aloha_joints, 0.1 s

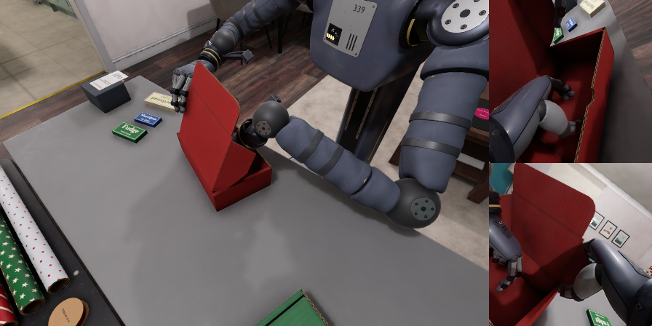R joints 28 51 -42 131 12 -40 49, 534 -109 142, 54 36 -76, 68 35 65, 53, tips 15 13 124, 25 81 125, 6 80 125, -10 37 62, -22 39 60. L joints 38 28 -50 114 43 -75 11, 493 25 20, 2 -1 -100, -65 76 -2, 51, tips 16 -16 125, 24 -82 125, 7 -82 125, -10 -40 66, -21 -39 60. Torso joints 592. Base. Camera 658 430 526, -30 -58 -75, -86 50 -5
[0.671, 0.489, -0.868, 1.984, 0.744, -1.305, 0.185, 0.53, 0.016, -0.016, 0.125, 0.024, -0.082, 0.125, 0.007, -0.082, 0.125, -0.010, -0.040, 0.066, -0.021, -0.039, 0.060, 0.486, 0.895, -0.726, 2.286, 0.214, -0.698, 0.848, 0.55, 0.015, 0.013, 0.124, 0.025, 0.081, 0.125, 0.006, 0.080, 0.125, -0.010, 0.037, 0.062, -0.022, 0.039, 0.060, 0.592, 0.000, 0.000, 0.000]

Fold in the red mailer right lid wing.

[0.660, 0.489, -0.880, 1.965, 0.739, -1.300, 0.177, 0.54, 0.017, -0.018, 0.125, 0.026, -0.087, 0.126, 0.006, -0.082, 0.126, -0.010, -0.040, 0.066, -0.021, -0.040, 0.060, 0.506, 1.028, -0.758, 2.295, 0.330, -0.588, 0.785, 0.52, 0.015, 0.013, 0.124, 0.026, 0.076, 0.125, 0.006, 0.081, 0.125, -0.009, 0.041, 0.068, -0.021, 0.039, 0.060, 0.591, 0.000, 0.000, 0.003]
